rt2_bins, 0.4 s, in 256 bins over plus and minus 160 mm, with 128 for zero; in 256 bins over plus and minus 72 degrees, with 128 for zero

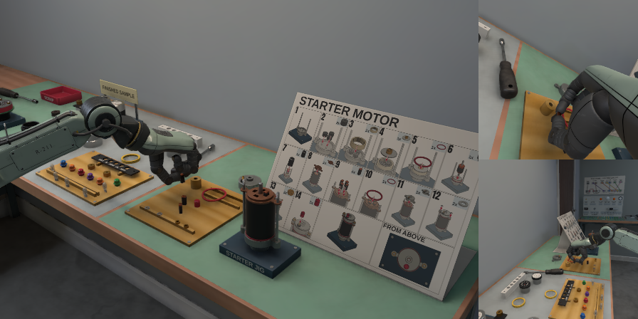R 515 324 45, 20 13 -97, 80 54 24, 0, tips 22 44 128, 25 69 131, 8 54 76, -13 51 68. Base. Camera 764 -689 580, -10 90 -42, 99 11 -1

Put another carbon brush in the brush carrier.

0 138 119 154 125 128 130 254 128 128 128 128 128 128 128 128 128 128 128 128 128 128 128
